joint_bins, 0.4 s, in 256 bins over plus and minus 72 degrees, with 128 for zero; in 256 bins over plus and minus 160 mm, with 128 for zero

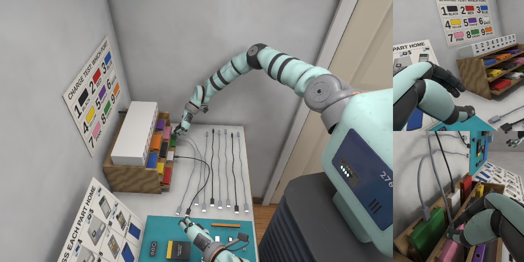R joints 37 86 -80 71 4 40 -8, 446 -546 95, 65 -20 -73, 24 97 -6, 0, tips 13 33 104, 13 50 106, 6 37 53. L joints 44 28 -66 92 12 -14 80, 449 -99 142, 3 -72 -69, -78 42 -47, 26, tips 13 -20 104, 18 -58 105, 4 -58 105. Torso joints 322. Base. Camera 505 225 875, -14 -69 -71, -98 19 0

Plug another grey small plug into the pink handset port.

129 126 127 125 126 129 129 0 128 130 127 128 127 127 128 128 128 128 128 128 127 128 128 128 83 128 128 128 128 128 128 128 128 128 128 128 128 128
